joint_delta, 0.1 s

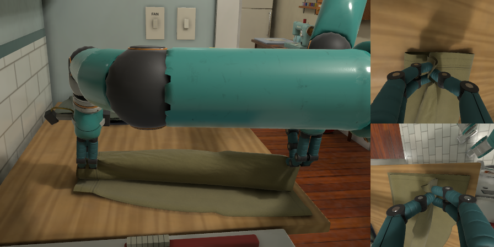R joints 151 10 -107 111 -65 58 149, 290 80 99, 26 -19 -95, -77 56 -32, 0, tips 0 -4 141, 12 6 145, -12 7 145. L joints 82 71 -67 76 -90 65 -12, 626 362 62, 32 -11 -94, 76 -56 32, 0, tips 0 5 141, 12 -7 144, -12 -7 144. Torso joints 458. Base. Camera -53 731 412, 68 -66 -33, -69 -72 2

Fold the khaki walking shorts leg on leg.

R496455490490484486533500t500520487i500480489m500480490 L480508506507509477493500t500479487i500520490m500519491 B500500500
